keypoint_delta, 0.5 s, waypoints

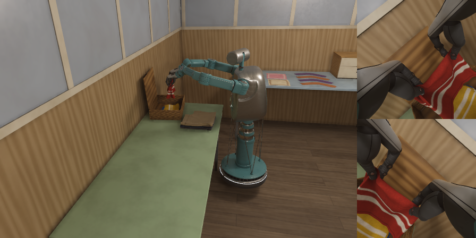R -90 746 2432, -27 96 -1, -96 -27 4, 0, tips 13 34 124, 21 48 125, 9 51 125. L -102 748 2305, -23 96 18, 91 28 -30, 0, tips 16 -36 125, 22 -50 126, 4 -51 123. Base. Camera 1040, -1 43 90, 100 3 0

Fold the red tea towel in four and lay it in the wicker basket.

R500499500496500500505502500t507540480i497475486m497488494 L500500499501500499501500499t504461480i496528485m501507496 B500499500
